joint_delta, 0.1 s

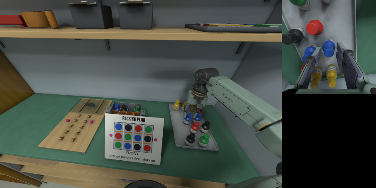R joints 79 101 -80 100 -77 98 -146, 667 -235 85, 0 0 -100, 20 98 0, 38. Torso joints 602. Base. Camera 243 9 527, 80 9 -60, 11 -99 0

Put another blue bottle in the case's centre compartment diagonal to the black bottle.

R500501501499501501500480 B500500500
